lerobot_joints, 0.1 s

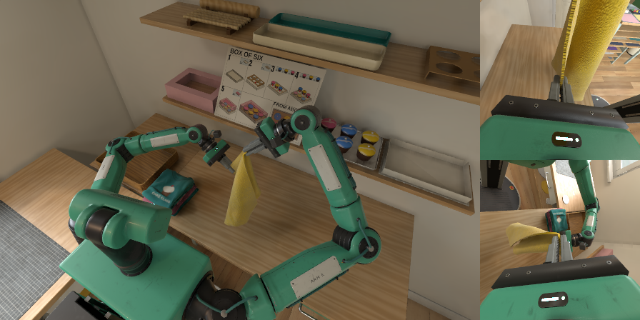R joints 98 38 -52 96 135 -93 -107, 473 -99 541, -26 69 -68, 2 70 71, 5. L joints 79 39 -67 108 118 -56 -40, 535 -2 323, -9 -85 -51, -99 14 -6, 3. Torso joints 679. Base. Camera -5 -329 1091, 58 32 -75, 48 -88 0
{"right_j1.pos": 98.0, "right_j2.pos": 38.3, "right_j3.pos": -52.3, "right_j4.pos": 96.2, "right_j5.pos": 135.5, "right_j6.pos": -93.0, "right_j7.pos": -107.2, "right_grip.pos": 5, "left_j1.pos": 78.7, "left_j2.pos": 39.4, "left_j3.pos": -67.4, "left_j4.pos": 107.5, "left_j5.pos": 117.5, "left_j6.pos": -56.2, "left_j7.pos": -39.7, "left_grip.pos": 3, "t1.pos": 679.0, "forward.pos": 0.0, "left.pos": 0.0, "turn_left.pos": 0.0}

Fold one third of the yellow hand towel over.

{"right_j1.pos": 97.8, "right_j2.pos": 39.0, "right_j3.pos": -51.9, "right_j4.pos": 96.4, "right_j5.pos": 132.1, "right_j6.pos": -94.0, "right_j7.pos": -111.9, "right_grip.pos": 6, "left_j1.pos": 83.1, "left_j2.pos": 41.2, "left_j3.pos": -69.6, "left_j4.pos": 108.4, "left_j5.pos": 114.2, "left_j6.pos": -57.9, "left_j7.pos": -36.6, "left_grip.pos": 3, "t1.pos": 679.1, "forward.pos": 0.0, "left.pos": 0.0, "turn_left.pos": 0.0}
